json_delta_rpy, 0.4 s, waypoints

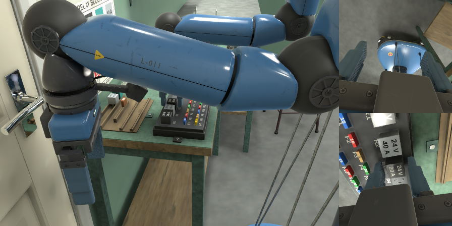R 406 -256 875, 0 0 -100, 97 -26 0, 41. L 558 172 988, 0 0 -100, 0 -100 0, 94. Base. Camera 438 538 1303, -2 -86 -51, -100 5 -4

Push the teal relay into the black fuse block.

{"right": {"position": {"x": 8.1, "y": -6.0, "z": 24.4}, "rotation": {"roll": 0.1, "pitch": -0.1, "yaw": -0.5}}, "left": {"position": {"x": 0.2, "y": 0.1, "z": 0.4}}, "base": {"forward": 0.0, "left": -0.5, "turn_left": 0.0}}
